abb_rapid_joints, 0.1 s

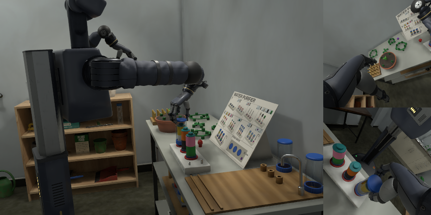R joints 86 8 -99 60 122 -102 -124, 496 -28 166, 0 0 -100, -100 5 0, 51, tips 15 13 125, 24 80 126, 7 79 125, -10 41 66, -21 39 60. L joints 93 89 -55 121 96 -89 23, 403 378 427, 0 0 -100, -98 18 0, 96, tips 15 12 123, 21 -106 124, 4 -106 125, -13 -107 122, -28 -104 102. Torso joints 715. Base. Camera -261 -1140 502, 50 85 -20, 86 -51 -5
T_ROB_R: MoveAbsJ [86.4,7.6,-98.5,59.8,121.9,-101.9,-124.0], vmax, fine, tool0;
T_ROB_R: g_MoveTo 51.5;
T_ROB_R: Set_thumb [15.0,13.1,124.7];
T_ROB_R: Set_index [24.3,80.2,125.8];
T_ROB_R: Set_middle [6.5,79.0,125.4];
T_ROB_R: Set_ring [-9.7,40.6,65.8];
T_ROB_R: Set_little [-21.1,38.9,59.7];
T_ROB_L: MoveAbsJ [93.5,89.3,-54.5,120.7,96.0,-89.1,23.0], vmax, fine, tool0;
T_ROB_L: g_MoveTo 96.0;
T_ROB_L: Set_thumb [15.1,12.0,123.1];
T_ROB_L: Set_index [21.1,-105.7,124.2];
T_ROB_L: Set_middle [4.0,-106.2,125.3];
T_ROB_L: Set_ring [-12.5,-106.9,121.5];
T_ROB_L: Set_little [-28.1,-104.4,102.2];
Set_torso [715.1];
Set_base [0.0,0.0,0.0];

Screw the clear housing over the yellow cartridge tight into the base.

T_ROB_R: MoveAbsJ [85.7,10.6,-97.1,62.2,123.2,-97.7,-116.1], vmax, fine, tool0;
T_ROB_R: g_MoveTo 37.0;
T_ROB_R: Set_thumb [15.4,18.1,124.2];
T_ROB_R: Set_index [23.2,77.9,125.3];
T_ROB_R: Set_middle [6.5,76.8,124.8];
T_ROB_R: Set_ring [-9.8,40.6,65.8];
T_ROB_R: Set_little [-21.0,38.9,58.7];
T_ROB_L: MoveAbsJ [93.5,89.3,-54.5,120.7,96.0,-89.1,23.1], vmax, fine, tool0;
